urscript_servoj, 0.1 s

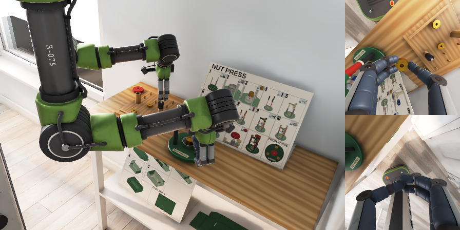R joints 18 -7 108 41 -99 96, 422 -255 177, 0 0 -100, -28 -96 0, 0, tips 0 -4 128, 12 4 130, -12 5 130. L joints -19 9 88 -40 -93 -96, 525 143 165, 1 0 -100, 36 93 1, 18, tips 0 18 145, 12 -17 146, -12 -16 146. Torso joints 828. Base. Camera -32 -770 770, 47 69 -55, 85 -52 7
servoj([0.3105, -0.1224, 1.8819, 0.7125, -1.7257, 1.6735]) # right
rq_move(255) # right
set_thumb([0.000, -0.004, 0.128]) # right
set_index([0.012, 0.004, 0.130]) # right
set_middle([-0.012, 0.005, 0.130]) # right
servoj([-0.3331, 0.1550, 1.5344, -0.7047, -1.6315, -1.6712]) # left
rq_move(219) # left
set_thumb([0.000, 0.018, 0.145]) # left
set_index([0.012, -0.017, 0.146]) # left
set_middle([-0.012, -0.016, 0.146]) # left
set_torso([0.828])
set_base([0.000, 0.000, 0.0000])

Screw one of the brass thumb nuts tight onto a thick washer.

servoj([-0.4373, 0.1943, 1.6160, -0.7089, -1.7532, -1.7164]) # left
rq_move(249) # left
set_thumb([0.000, 0.005, 0.140]) # left
set_index([0.012, -0.005, 0.142]) # left
set_middle([-0.012, -0.006, 0.142]) # left
set_base([0.000, 0.000, 0.0002])
